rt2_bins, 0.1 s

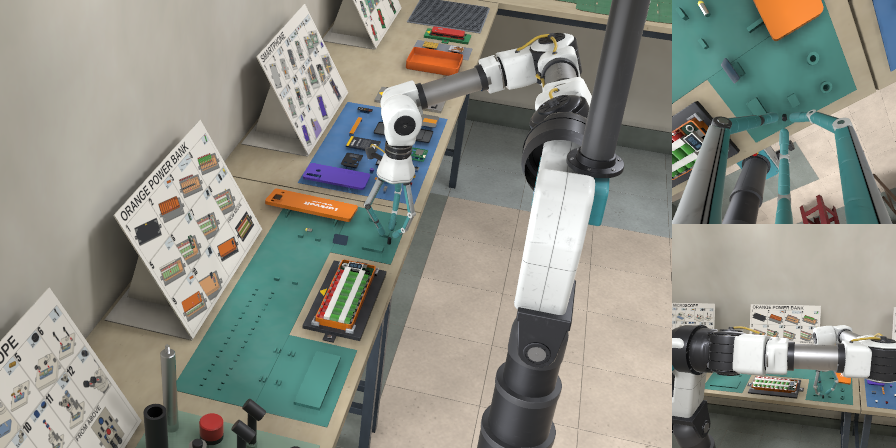R 364 -429 39, 0 -1 -100, -87 -50 0, 20, tips 0 -17 200, 14 8 200, -14 9 199. Base. Camera 65 1356 1227, 20 -81 -55, -96 -27 6

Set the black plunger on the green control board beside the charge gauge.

0 128 128 126 129 128 129 225 128 128 128 128 128 128 128 128 128 128 128 128
